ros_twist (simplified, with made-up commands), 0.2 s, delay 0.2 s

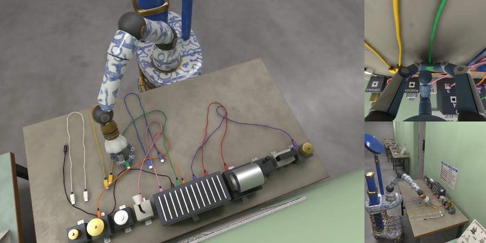R 534 -344 19, 55 1 -83, 38 89 27, 15, tips 0 -3 146, 14 19 142, 18 -10 95. Base. Camera 861 -229 1086, -37 16 -92, 34 94 2

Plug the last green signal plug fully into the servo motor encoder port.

twist: {linear: {x: 0.000, y: 0.000, z: 0.000}, angular: {x: 0.00, y: 0.00, z: 0.00}}
gripper: {position: 0.000}
thumb: {thumb_x: 0.000, thumb_y: 0.000, thumb_z: 0.000}
index: {index_x: 0.000, index_y: 0.000, index_z: 0.000}
middle: {middle_x: 0.000, middle_y: 0.000, middle_z: 0.000}
cmd_vel: {linear: {x: 0.000, y: 0.000}, angular: {z: 0.00}}
